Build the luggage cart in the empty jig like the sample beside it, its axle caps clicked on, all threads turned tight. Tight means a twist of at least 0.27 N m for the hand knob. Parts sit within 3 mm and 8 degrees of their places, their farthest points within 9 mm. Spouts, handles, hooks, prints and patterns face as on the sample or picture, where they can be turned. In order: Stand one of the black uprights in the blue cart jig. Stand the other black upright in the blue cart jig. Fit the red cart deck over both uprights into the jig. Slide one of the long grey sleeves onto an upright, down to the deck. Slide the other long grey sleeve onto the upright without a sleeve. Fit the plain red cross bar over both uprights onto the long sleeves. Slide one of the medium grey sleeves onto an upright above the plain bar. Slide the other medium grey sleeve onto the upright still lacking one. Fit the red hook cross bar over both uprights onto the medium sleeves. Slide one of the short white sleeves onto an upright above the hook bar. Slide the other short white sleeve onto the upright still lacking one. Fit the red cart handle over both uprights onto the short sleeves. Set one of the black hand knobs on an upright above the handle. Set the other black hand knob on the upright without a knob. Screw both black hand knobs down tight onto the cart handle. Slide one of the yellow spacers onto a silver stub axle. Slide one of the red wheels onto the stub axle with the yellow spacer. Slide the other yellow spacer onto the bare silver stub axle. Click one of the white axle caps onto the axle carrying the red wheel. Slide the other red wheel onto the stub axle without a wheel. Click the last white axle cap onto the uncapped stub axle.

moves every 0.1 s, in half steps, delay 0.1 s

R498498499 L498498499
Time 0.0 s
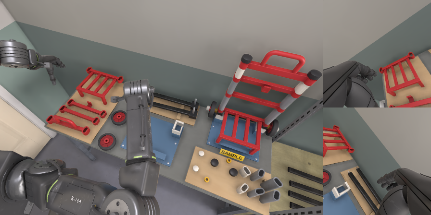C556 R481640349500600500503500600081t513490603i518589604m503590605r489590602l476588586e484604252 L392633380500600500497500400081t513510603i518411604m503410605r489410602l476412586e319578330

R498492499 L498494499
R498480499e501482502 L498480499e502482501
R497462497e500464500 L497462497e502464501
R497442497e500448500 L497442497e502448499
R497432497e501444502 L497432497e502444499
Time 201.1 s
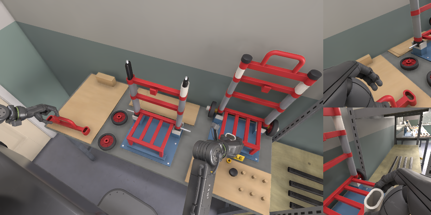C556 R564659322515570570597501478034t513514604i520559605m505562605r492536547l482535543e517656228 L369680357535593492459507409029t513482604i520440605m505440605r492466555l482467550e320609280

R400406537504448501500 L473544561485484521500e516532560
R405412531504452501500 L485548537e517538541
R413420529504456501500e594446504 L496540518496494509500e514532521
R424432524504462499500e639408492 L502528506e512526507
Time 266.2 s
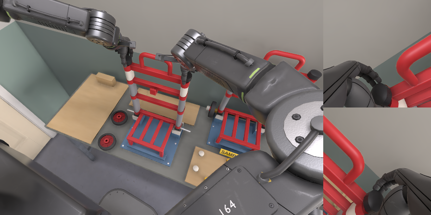C556 R521611355500600498523502597044t513511605i520568606m505568606r492534554l481533547e543548266 L468611377501600499494499400044t513489605i520432606m506432606r492466554l482466548e391544344

R501498498502372501500 L499496496501370502500e640464444
R501498498505396503500 L499496496502394501500e616482453
R498498499503424503500 L499496496501424502500e589492462
R496498499503456503500 L497498497501456502500
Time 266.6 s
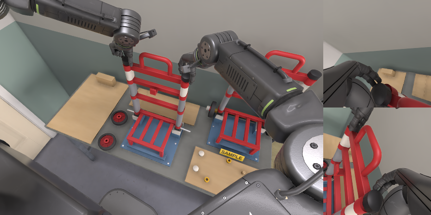C556 R522611355501600500453501588044t513511605i520568606m505568606r492534556l482532550e552563263 L468611377501600500562500422044t513489605i520432606m506432606r492466555l482467550e416537334

hold
hold
R495498497500498500500 L495498497
hold
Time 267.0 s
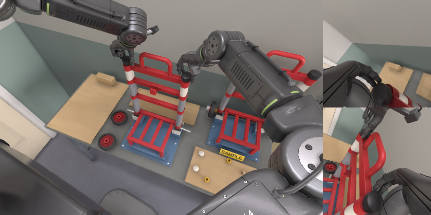C556 R522611355500600500445500584044t513511605i520568606m505568606r492534556l482532550e552565264 L468611376500600500569500428044t513489605i520432606m506432606r492466555l482467550e419536333

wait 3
R496500501 L496500499
R496502501
hold
hold
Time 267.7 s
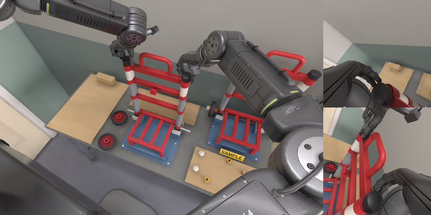C556 R522611355500600500445500584044t513511605i520568606m505568606r492534556l482532550e552565264 L468611377500600500569500427044t513489605i520432606m506432606r492466555l482467550e419536333

hold
hold
R497498497500502500500t500505500i500495500m500494500 L498498499500502500500t500495500i500506500m500506500
R497498497500508500500 L498498499500508500500
R498498499500522500500t500505500i500495500m500494500 L498498499500524500500t500495500i500506500m500506500
